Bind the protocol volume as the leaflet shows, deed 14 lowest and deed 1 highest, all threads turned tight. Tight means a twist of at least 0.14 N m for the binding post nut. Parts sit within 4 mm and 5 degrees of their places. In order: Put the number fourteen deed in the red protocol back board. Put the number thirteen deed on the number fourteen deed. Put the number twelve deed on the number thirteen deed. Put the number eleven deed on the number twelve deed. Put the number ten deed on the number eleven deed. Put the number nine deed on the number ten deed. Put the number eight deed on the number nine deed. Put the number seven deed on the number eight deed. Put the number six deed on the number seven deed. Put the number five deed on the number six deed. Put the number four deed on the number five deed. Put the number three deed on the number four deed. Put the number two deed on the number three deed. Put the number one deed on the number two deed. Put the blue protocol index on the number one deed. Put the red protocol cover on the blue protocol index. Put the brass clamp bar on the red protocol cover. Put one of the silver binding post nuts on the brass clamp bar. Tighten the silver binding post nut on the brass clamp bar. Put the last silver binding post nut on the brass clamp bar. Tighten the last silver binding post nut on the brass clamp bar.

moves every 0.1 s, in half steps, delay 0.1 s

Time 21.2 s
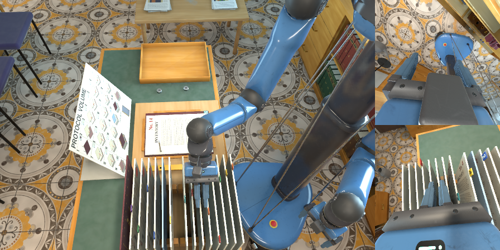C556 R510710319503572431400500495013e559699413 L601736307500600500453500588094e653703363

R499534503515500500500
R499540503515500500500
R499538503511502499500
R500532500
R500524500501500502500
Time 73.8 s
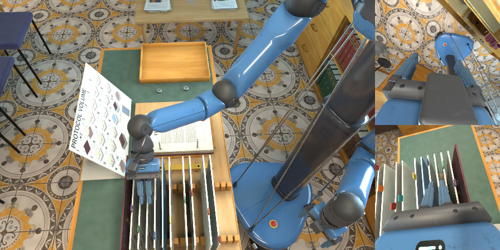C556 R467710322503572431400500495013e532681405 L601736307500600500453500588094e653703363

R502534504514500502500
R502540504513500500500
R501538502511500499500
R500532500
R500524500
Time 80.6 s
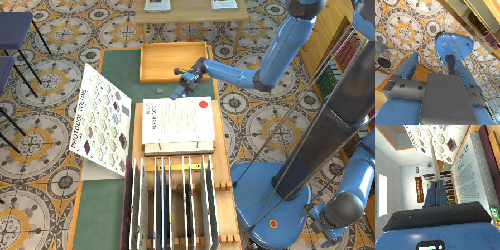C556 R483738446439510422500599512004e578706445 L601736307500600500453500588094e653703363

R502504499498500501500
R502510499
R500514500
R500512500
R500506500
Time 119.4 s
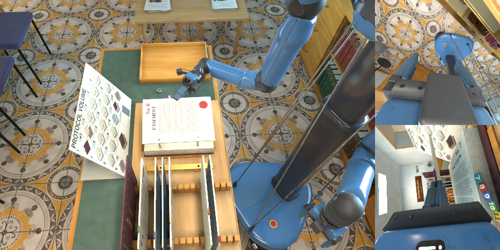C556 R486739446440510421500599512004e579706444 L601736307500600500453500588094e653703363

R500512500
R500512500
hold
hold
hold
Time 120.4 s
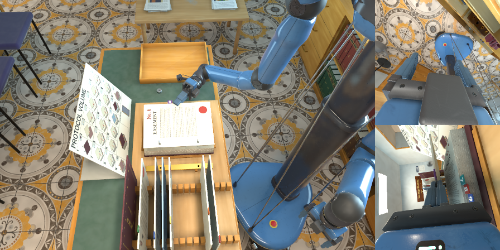C556 R486750446440508421500599510004e575706448 L601736307500600500453500588094e653703363

R501522502500500500510
R500510500
R502502499
hold
hold
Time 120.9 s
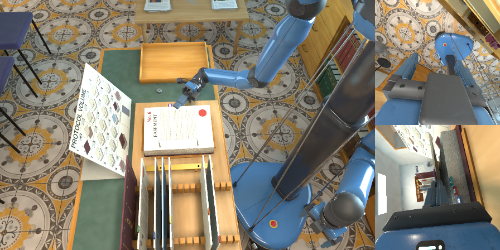C556 R486753446440509421500599511014e573705449 L601736307500600500453500588094e653703363

hold
hold
hold
R498498514
R499500531
R498500543
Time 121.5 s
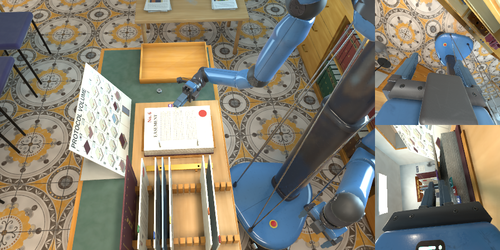C556 R486753449440508421500599510015e571705451 L601736307500600500453500588094e653703363

R499496545
R503476525503496503500
R507458497506492508500
R512450464511486515500
R516450440516480519500
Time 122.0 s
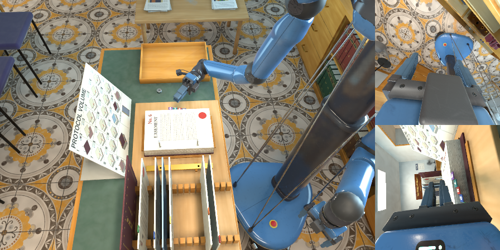C556 R487746452444509418493599515014e572705451 L601736308500600500453500588094e653703363

R520452429519478522500
R521456426519478522500
R520460425517476523500
R520462425517476523500
R520462425517478523500
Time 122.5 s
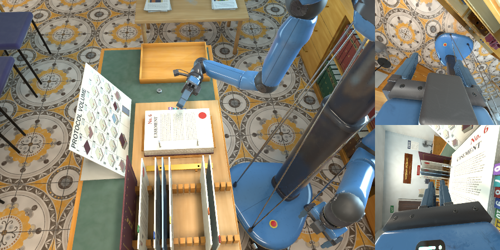C556 R492734431461515409468590529014e581706442 L601736307500600500453500588094e653703363

R520462425517478523500
R522464424517478523500
R519464423515478524500
R519466423515476524500
R520466425518476525500
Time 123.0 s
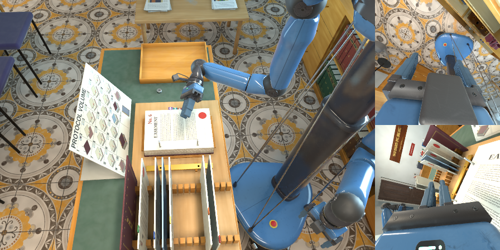C556 R498724409477524406443575533014e587706438 L602736307500600500453500588094e653703363

R520468425517478523500
R518468424517478523500
R519468421517478523500
R519470421517478523500
R519472421517478523500
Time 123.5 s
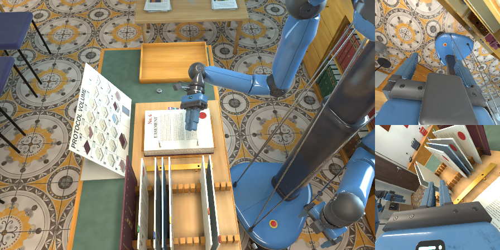C556 R503716390489535407423556531014e589706439 L601736307500600500453500588094e653703363

R517472422516478526500
R516474420516478526500
R517476417517478523500
R516478415517478523500
R516480415517478523500
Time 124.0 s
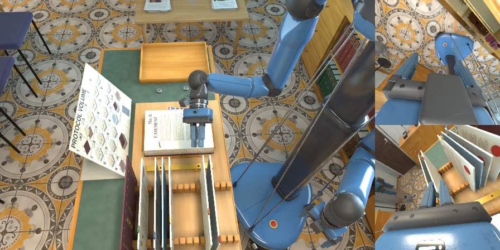C556 R509709365499550414406530518014e581706438 L601736307500600500453500588094e653703363

R517482413517478523500
R516484411517478523500
R515490407519478522500
R514498406519480522500
R513508415517484518500
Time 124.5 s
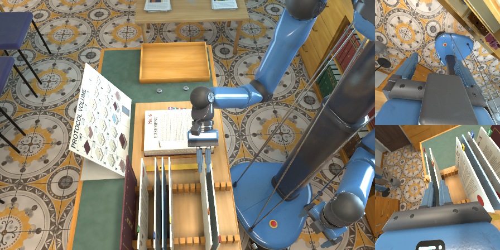C556 R513706340503565424400507501014e568704427 L601736307500600500453500588094e653703363

R510516431515488513500
R506520451510494508500
R502518471506498504500
R501510488
R499502498
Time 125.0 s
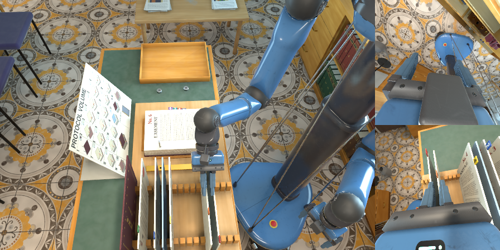C556 R515710328503572431400500495014e565702419 L601736307500600500453500588094e653703363

hold
hold
R501518502509500500500
R501538502515500500500
R501542502513500500500
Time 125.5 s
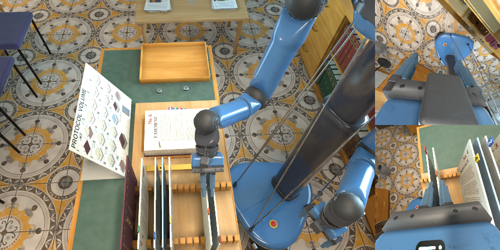C556 R515714328503576435400500495014e564702418 L601736307500600500453500588094e653703363

R499538503510500502500
R501532502
R501524502502500499500
R501512502
hold
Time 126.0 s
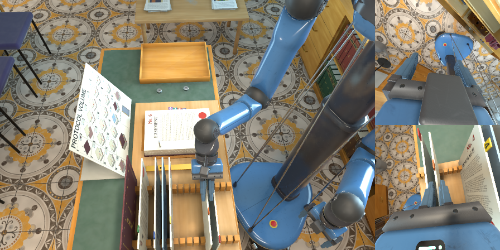C556 R515722329503579439400500495014e565702419 L601736307500600500453500588094e653703363

R500500500
R500500500500500500486
hold
hold
hold
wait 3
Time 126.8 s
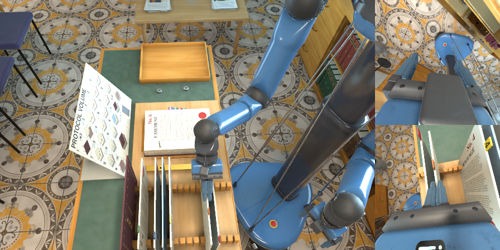C556 R515722329503579439400500495005e565702419 L601736307500600500453500588094e653703363

hold
R500488500
R500474500
R500456500498500501500
R502442504
R500426509493500499500
